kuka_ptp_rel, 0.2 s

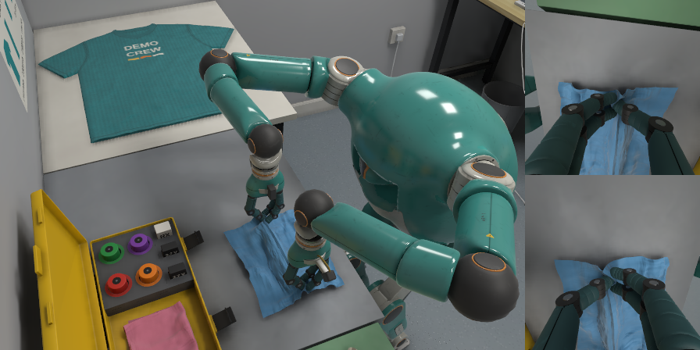R joints 123 57 -76 120 -81 88 95, 424 -66 826, 1 1 -100, -100 10 -1, 0, tips 0 -7 145, 12 4 146, -12 3 146. L joints 136 71 -95 122 -76 77 73, 438 139 824, 0 0 -100, 100 -8 0, 0, tips 0 10 145, 12 -2 146, -12 0 146. Torso joints 309. Base. Camera 789 584 1689, -35 -63 -70, -88 48 0

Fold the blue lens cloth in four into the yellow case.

R: PTP_REL {A1 1.18, A2 0.32, A3 1.12, A4 -0.27, A5 1.97, A6 1.11, A7 0.12}
L: PTP_REL {A1 1.05, A2 0.57, A3 0.99, A4 -0.18, A5 1.53, A6 1.36, A7 -0.69}
